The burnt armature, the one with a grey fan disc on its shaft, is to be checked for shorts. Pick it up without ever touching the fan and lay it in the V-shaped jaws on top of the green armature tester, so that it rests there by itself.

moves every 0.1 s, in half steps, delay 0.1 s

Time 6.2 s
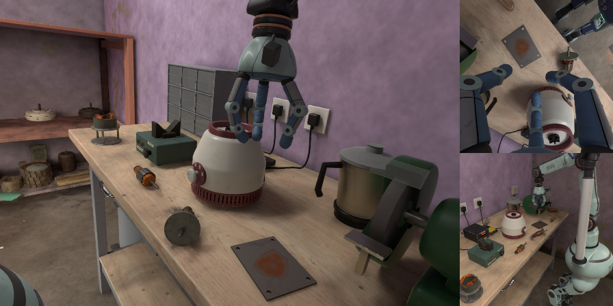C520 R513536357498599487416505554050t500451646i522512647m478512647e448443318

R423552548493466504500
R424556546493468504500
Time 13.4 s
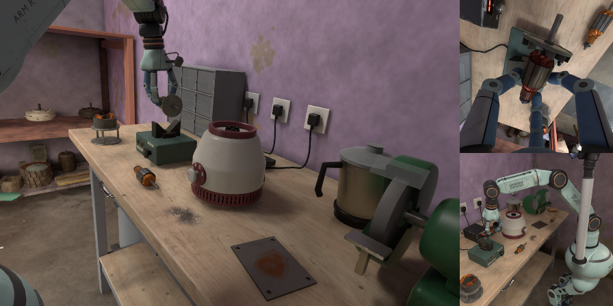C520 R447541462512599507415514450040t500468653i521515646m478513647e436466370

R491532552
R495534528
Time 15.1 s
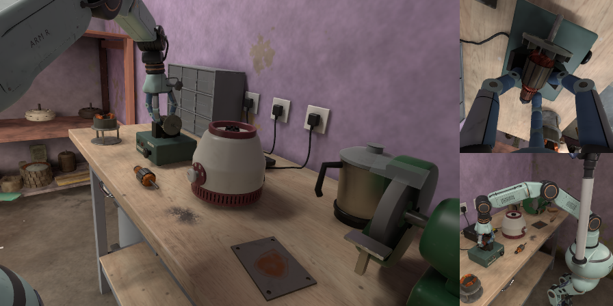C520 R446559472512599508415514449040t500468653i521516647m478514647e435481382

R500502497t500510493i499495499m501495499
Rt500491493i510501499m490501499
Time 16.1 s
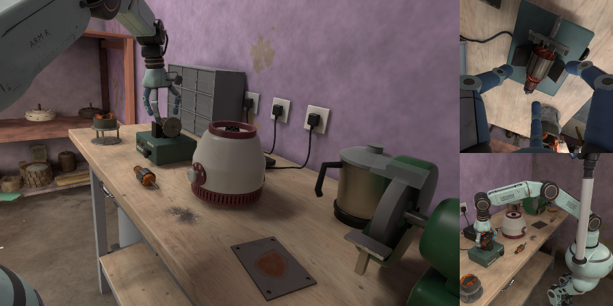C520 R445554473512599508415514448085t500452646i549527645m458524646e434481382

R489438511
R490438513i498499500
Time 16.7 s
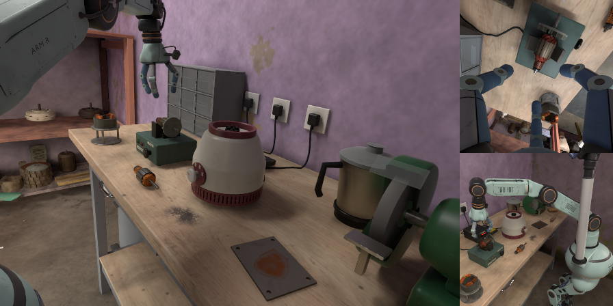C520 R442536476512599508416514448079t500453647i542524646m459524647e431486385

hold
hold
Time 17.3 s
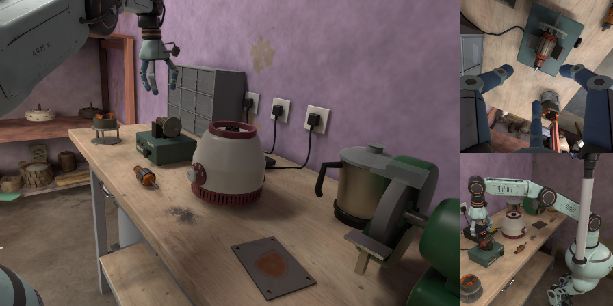C520 R442534477512599508416514448079t500453647i541524646m459524647e431487386

hold
hold
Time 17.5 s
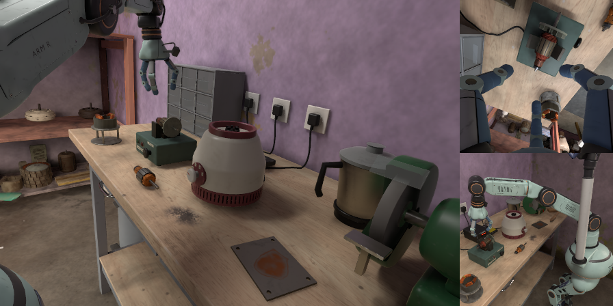C520 R442534477512599508416514448079t500453647i541524646m459524647e431487386

hold
hold
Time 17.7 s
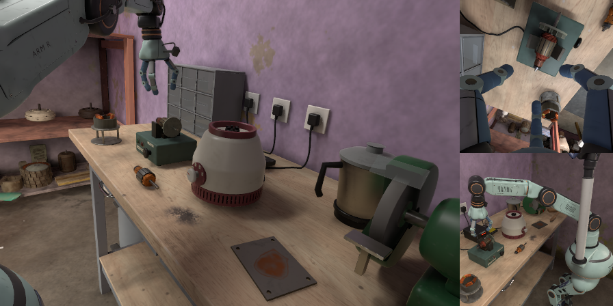C520 R442534477512599508416514448079t500453647i541524646m459524647e431487386

done
